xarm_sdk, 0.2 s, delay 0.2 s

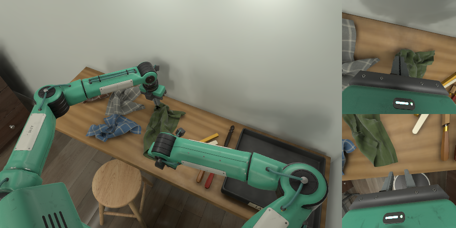R 475 7 85, 18 14 -97, 2 -99 -14, 31. L 749 187 52, 13 -11 -99, 0 -99 11, 2. Base. Camera 133 -191 927, 53 26 -80, 44 -90 0
right.set_servo_cartesian([474.8, 6.5, 85.1, -172.1, -10.4, -0.5])
right.set_gripper_position(243)
left.set_servo_cartesian([748.7, 187.1, 51.9, 173.6, -7.4, 1.0])
left.set_gripper_position(17)
base.move(0.0, 0.0, 0.0)

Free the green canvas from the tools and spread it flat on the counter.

right.set_servo_cartesian([551.7, 10.4, 94.4, -170.4, -9.2, -0.6])
right.set_gripper_position(266)
left.set_servo_cartesian([749.4, 191.8, 51.5, 171.7, -7.6, 1.2])
left.set_gripper_position(0)
